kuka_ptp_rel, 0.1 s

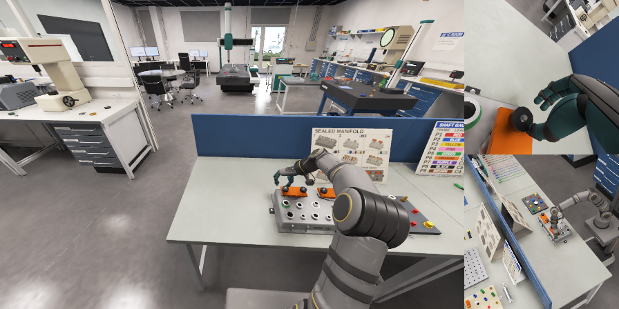R joints 32 32 19 83 30 62 -91, 539 -45 101, 0 0 -100, 48 88 0, 29, tips 9 21 104, 20 62 105, 5 61 105. Torso joints 511. Base. Camera 28 163 639, 81 4 -59, 5 -100 0

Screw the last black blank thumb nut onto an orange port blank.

PTP_REL {A1 0.38, A2 -0.67, A3 0.06, A4 1.05, A5 0.27, A6 -0.16, A7 -0.46}
GRIP(34.1)
